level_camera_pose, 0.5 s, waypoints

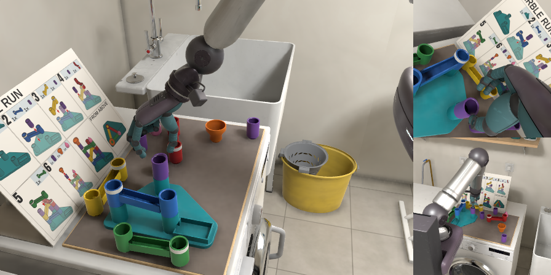R -121 512 696, -1 100 1, -99 -1 -15, 45, tips 15 16 124, 24 77 125, 6 77 125, -10 40 62, -22 39 56. Base. Camera 1505, -1 57 82, 100 2 0
R470628424499600501401499485045t500500500i500500500m500500500r500500500l500500500 B500500500

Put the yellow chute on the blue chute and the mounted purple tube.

R447634423500600500402500519045r500500504l500501502
